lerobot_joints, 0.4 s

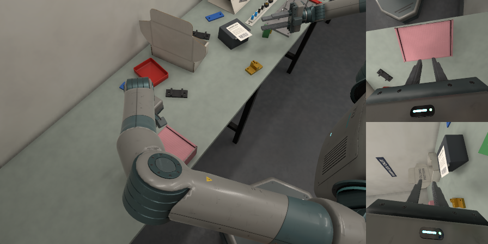R joints 84 101 -125 85 28 54 -34, 464 -647 963, 84 51 -16, -24 9 -97, 34. L joints 110 19 -124 87 112 -65 45, 662 106 972, 0 0 -100, 22 98 0, 34. Torso joints 723. Base. Camera 369 465 1825, 21 -47 -86, -91 -42 1
{"right_j1.pos": 83.7, "right_j2.pos": 101.2, "right_j3.pos": -125.2, "right_j4.pos": 85.4, "right_j5.pos": 27.7, "right_j6.pos": 54.2, "right_j7.pos": -33.6, "right_grip.pos": 27, "left_j1.pos": 110.0, "left_j2.pos": 19.0, "left_j3.pos": -124.3, "left_j4.pos": 87.1, "left_j5.pos": 112.3, "left_j6.pos": -65.1, "left_j7.pos": 44.6, "left_grip.pos": 27, "t1.pos": 723.3, "forward.pos": 0.0, "left.pos": 0.0, "turn_left.pos": 0.0}

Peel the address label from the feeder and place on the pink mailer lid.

{"right_j1.pos": 81.7, "right_j2.pos": 100.5, "right_j3.pos": -126.3, "right_j4.pos": 81.9, "right_j5.pos": 32.2, "right_j6.pos": 57.6, "right_j7.pos": -34.6, "right_grip.pos": 28, "left_j1.pos": 110.2, "left_j2.pos": 19.0, "left_j3.pos": -124.3, "left_j4.pos": 87.1, "left_j5.pos": 112.4, "left_j6.pos": -65.3, "left_j7.pos": 44.5, "left_grip.pos": 27, "t1.pos": 720.9, "forward.pos": 0.1, "left.pos": 0.0, "turn_left.pos": 0.0}
